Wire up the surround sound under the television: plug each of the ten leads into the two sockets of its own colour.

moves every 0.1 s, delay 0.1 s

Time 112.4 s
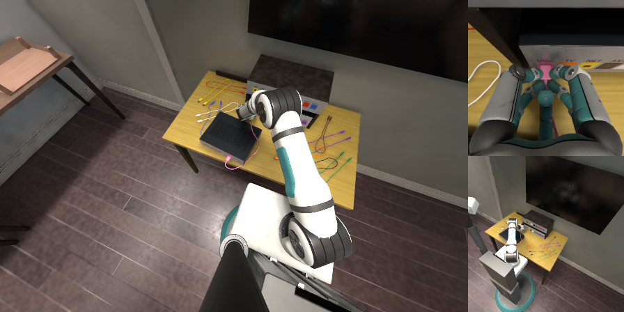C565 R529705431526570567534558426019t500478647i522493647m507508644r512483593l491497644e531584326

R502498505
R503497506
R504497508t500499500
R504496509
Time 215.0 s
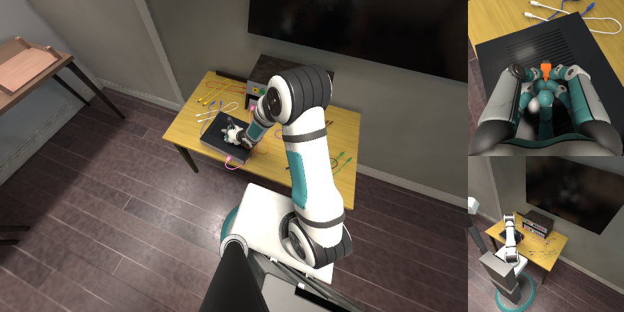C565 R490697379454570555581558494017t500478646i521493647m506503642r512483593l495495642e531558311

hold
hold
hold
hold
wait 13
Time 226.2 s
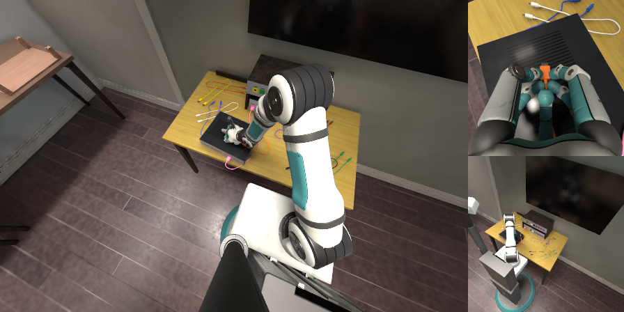C565 R491696379454570555581558494021t500478646i521493647m509508641r512483593l489494640e531557310

Rm505509504l490498504
Rm503507505l492499505
Rm500504504l497501504
Rl499501503
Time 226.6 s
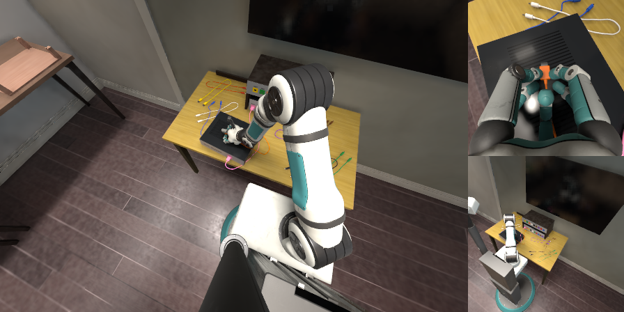C565 R491696379454570555581558494027t500478646i521493647m513516646r512483593l480493645e531557310

Rm499500501
hold
hold
Rl500501501
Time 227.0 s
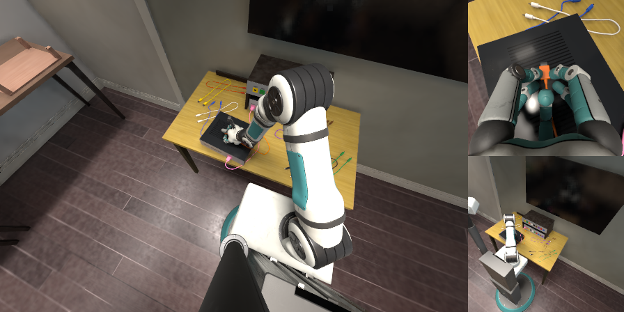C565 R491696379454570555581558494027t500477646i521493647m512516646r512483593l481493646e531557310

hold
R501497499m499501501
R501494498l499501501
R502492497l499500500
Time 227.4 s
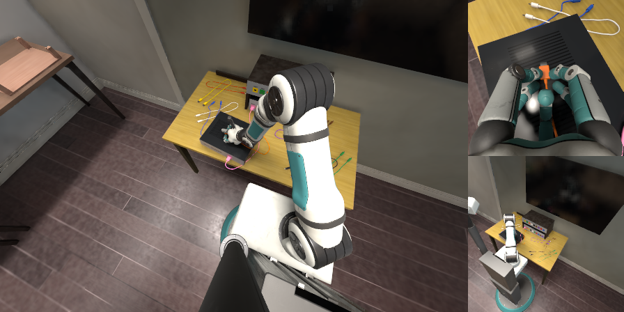C565 R491695379454570555581558494027t500477646i521493647m512517647r512483593l481494647e532556310

Rm500499499
R501497499l500499499
hold
R501498499
R501496498
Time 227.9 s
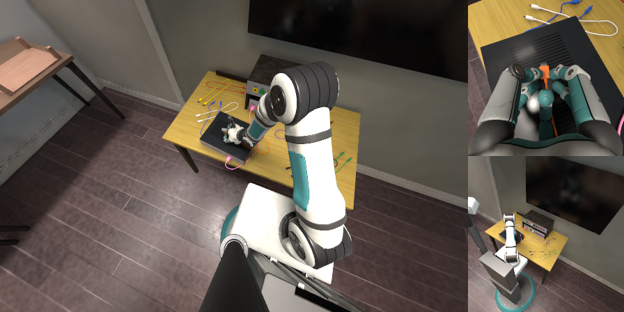C565 R491694378454570555581558494026t500477646i521493647m512516646r512483593l481494646e532555309

R501494498
hold
hold
hold
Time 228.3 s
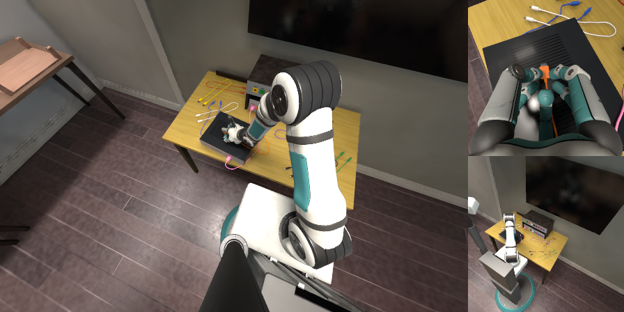C565 R491693378454570555581558494026t500477646i521493647m512516646r512483593l480493646e532554308

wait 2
R494499506500493500500
R489501513501488500500
R493505510500491500500
R498506502
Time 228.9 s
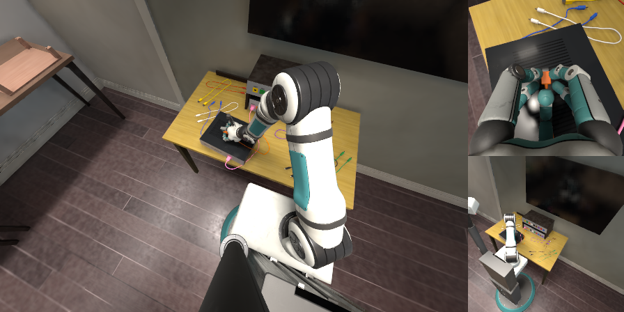C565 R488694382449569550581558503026t500477646i521493647m512516646r512483593l480493646e533557311

R501505498
R501502499
R501501499
hold
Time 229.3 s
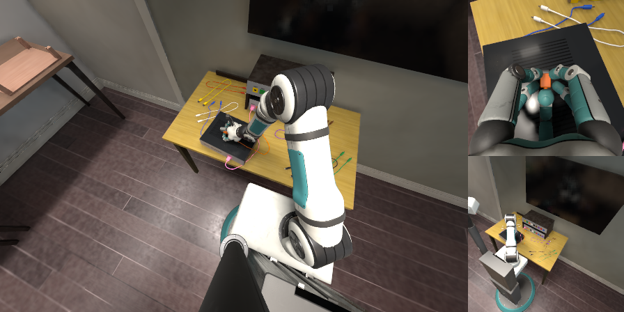C565 R488696382448570549581558504026t500477646i521493647m512516646r512483593l480493646e533559312

hold
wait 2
Rt500506500i494502500m494491497l509503498
Rm491488493l514505493
Rm491488492l514505492
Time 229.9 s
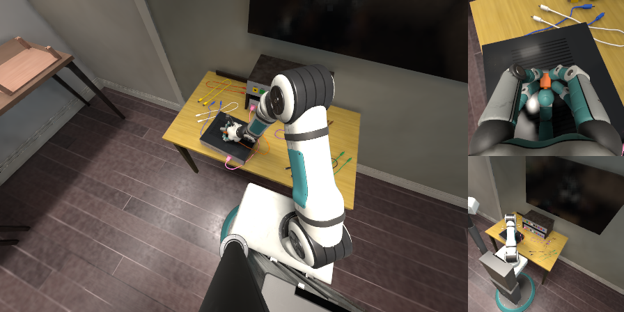C565 R488696382448570549581558504021t500481647i518494647m510512645r512483593l484494646e533559312

Rm489488490l515506491
hold
Rl513508492
hold
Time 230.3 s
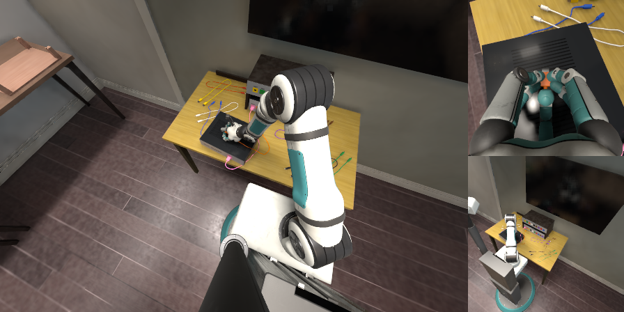C565 R488696382448570549581558504019t500483646i515495647m510510644r512483593l485492645e533559312

Rm489490492
hold
hold
R502482500
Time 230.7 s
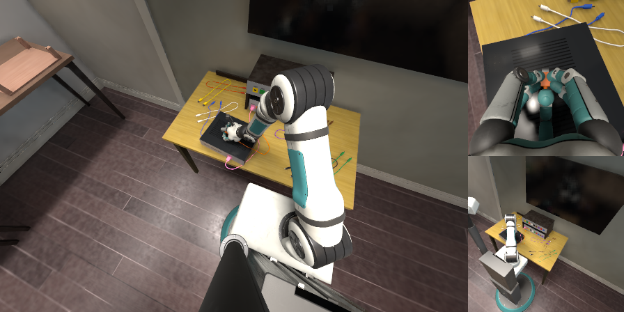C565 R488696382448570549581558504019t500483646i515495647m510510644r512483593l485493645e533559312

R504466501501501501500
R509456502503502502500
R514454504504503504500
R518453507506504506500
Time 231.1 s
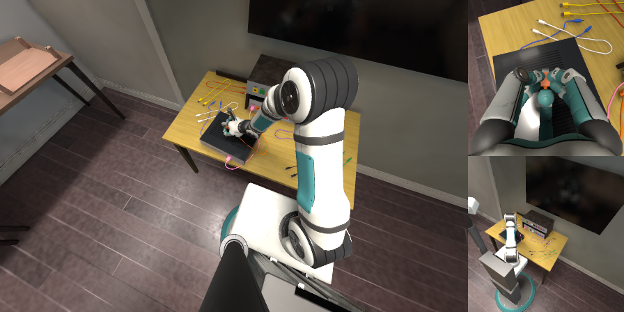C565 R492679384447566553579561504019t500483646i515495647m510510644r512483593l485493645e538548303

R521455508508505508500
R523457509510505509500
R525458510511506510500
R527459510512507510500
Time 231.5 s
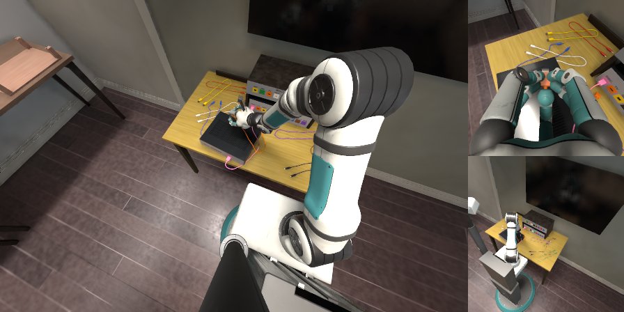C565 R501660388444551566571570507019t500483646i515495647m510510644r512483593l485493645e545540296

R527461510513507510500
R527462511514507510500
R528463511514507510500
R528464511514508509500
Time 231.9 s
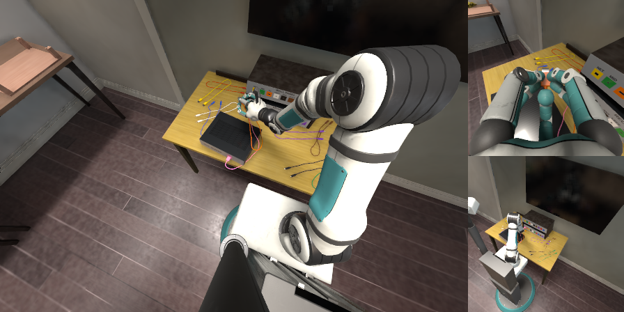C565 R513643394446528579561578514019t500483646i515495647m510510644r512483593l485493645e551538292

R528464511514508509500
R527464511514508508500
R527465511514508508500
R526465511514508507500
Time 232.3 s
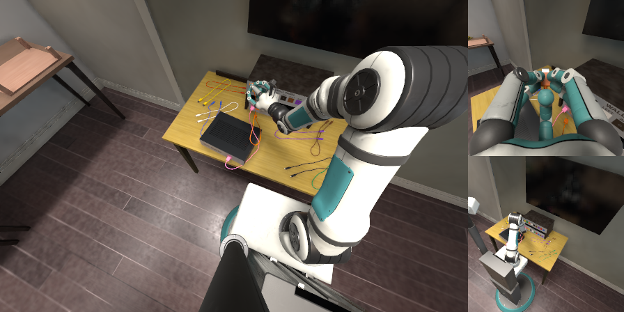C565 R525627400454504589554581524019t500483646i515495647m510510644r512483593l485493645e554537291

R525465511514509506500
R524464511513509505500
R523463510512509505500
R522462509510509504500
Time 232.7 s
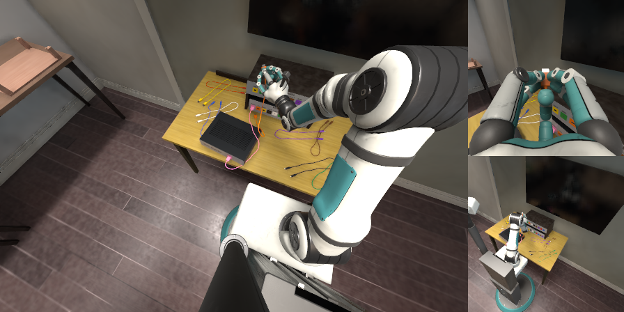C565 R536611405466484593551580532019t500483646i515495647m510510644r512483593l485493645e555536290

R520462508509509503500
R518460508507509502500
R516459507505509501500
R513457505503509501500
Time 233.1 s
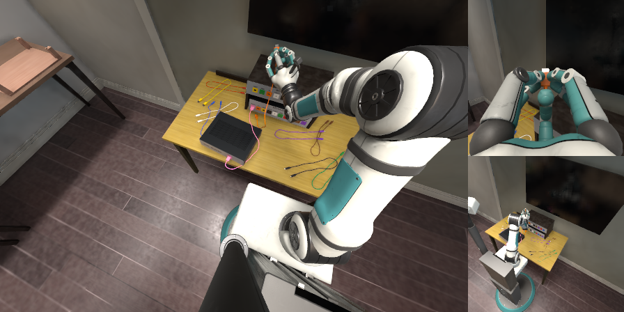C565 R544594409479473594553578534019t500483646i515495647m510510644r512483593l485493645e555533284

R510456504501509501500
R507455502500509500500
R504455500500509500500
R500454498500509500500
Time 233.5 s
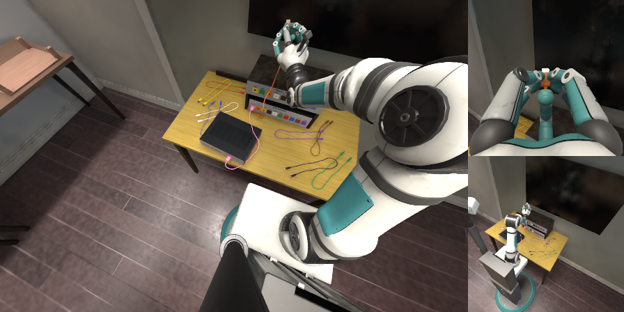C565 R548574411492472596557578527019t500483646i515495647m510510644r512483593l485493645e553528271

R499454498500508500500
R500454498500507500500
R501454498500506500500
R500454498500505500500
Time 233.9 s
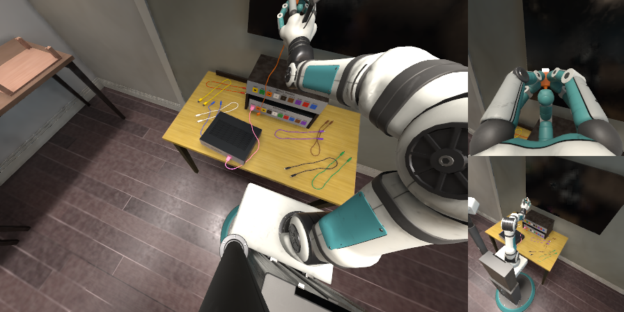C565 R548555411503473596559578521019t500483646i515495647m510510644r512483593l485493645e553526260

R500454498500505500500
R500455499500504500500
R500456499
R501462498500501500500
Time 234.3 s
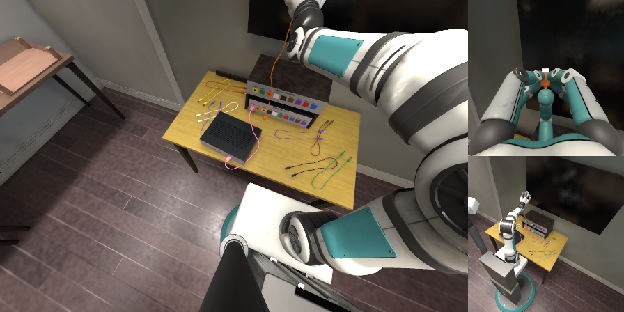C565 R547535411508473596560578517019t500483646i515495647m510510644r512483593l485493645e553525254

R501470498
R501482498501501500500
hold
hold
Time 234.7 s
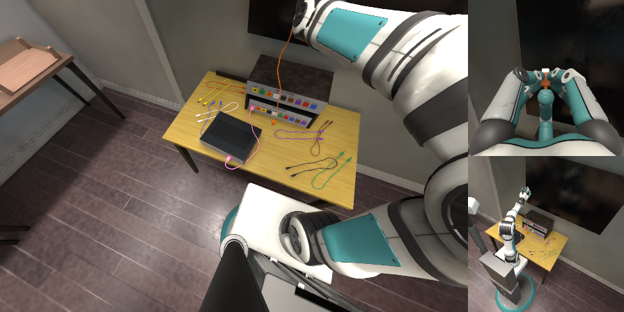C565 R547527411509472596561578517019t500483646i515495647m510510644r512483593l485493645e553525252

hold
hold
hold
hold
